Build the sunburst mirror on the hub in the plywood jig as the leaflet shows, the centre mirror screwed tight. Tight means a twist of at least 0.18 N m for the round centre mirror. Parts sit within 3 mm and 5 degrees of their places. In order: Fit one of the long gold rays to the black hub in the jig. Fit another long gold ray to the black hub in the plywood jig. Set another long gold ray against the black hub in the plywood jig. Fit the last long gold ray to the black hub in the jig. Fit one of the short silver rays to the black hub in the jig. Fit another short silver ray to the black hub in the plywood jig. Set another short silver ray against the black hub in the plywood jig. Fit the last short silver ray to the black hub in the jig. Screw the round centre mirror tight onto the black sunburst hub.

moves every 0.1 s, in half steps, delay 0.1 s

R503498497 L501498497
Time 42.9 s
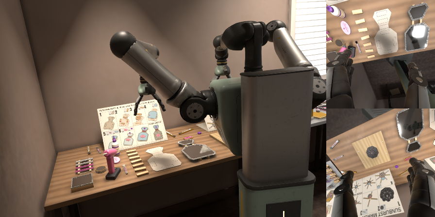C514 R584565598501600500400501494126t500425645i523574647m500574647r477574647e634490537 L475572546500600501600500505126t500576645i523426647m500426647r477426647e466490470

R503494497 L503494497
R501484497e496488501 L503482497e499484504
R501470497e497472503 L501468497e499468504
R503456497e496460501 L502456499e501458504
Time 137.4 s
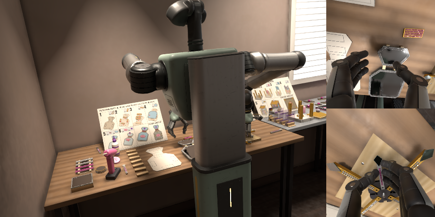C514 R618640595501600500451500413004t500488644i523508647m500510646r477511646e670529561 L512627594500600500593500538057t500538645i523463647m500464647r477463647e455510574

R499496496t500499500i500499500m500499500r500499500
Ri500501500m500501500r500501500
R499496498
Rt500500499i500501500m500501500r500501500
Ri500501500m500501500r500501500
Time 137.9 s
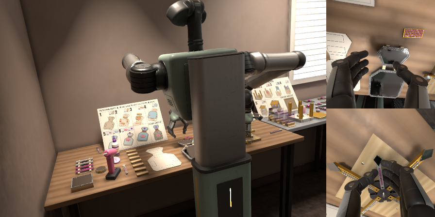C514 R618640595501600500451500413008t500485645i523509647m500511646r477512647e671529560 L512627594500600500593500537057t500538645i523463647m500464647r477463647e455510574

Rt500496500i500505500m500505500r500505500
Rt500494500i500509499m500506500r500506500
hold
Rt500497500i500505500r500502500
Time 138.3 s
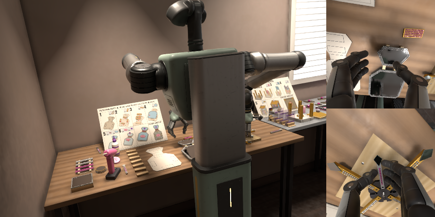C514 R618640595500600500451500413014t500483645i523513647m500515646r477516647e671529560 L512627594500600500593500538057t500538645i523463647m500464647r477463647e455510574

R499496498m500502500 L499496498
R499486498 L499488498
R498472494500502500500t500498500i500502500m500503500r500502500 L497476497
R502454482500506500500 L491454497
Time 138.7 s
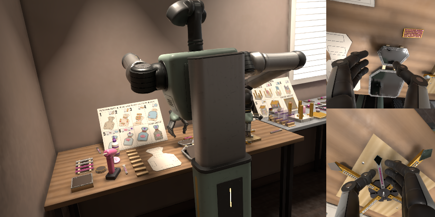C514 R618639595501600500451500413020t500480645i523518647m500518646r477518647e671528560 L512626594500600500593500538057t500538645i523463647m500464647r477463647e455509574

R508444468500512500500r500502500 L480436496
R514452453500518500500 L463432496
R514468447500520500500e516482446 L444436496
R509482459500516500500e511490458 L423452496500498500500
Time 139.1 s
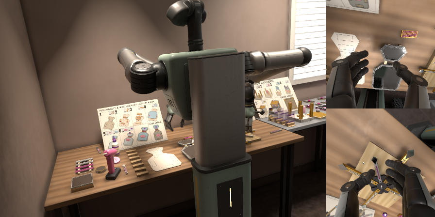C514 R620629589500600500444500417024t500478645i523520647m500520646r477520647e674524551 L508614594500600501593499538057t500538645i523463647m500464647r477463647e449501570

R506490475500510500500e506498475 L408466497
Re501498491 L398482497498498501500
L396494497498498501500
R499498498 L398496497500498500500
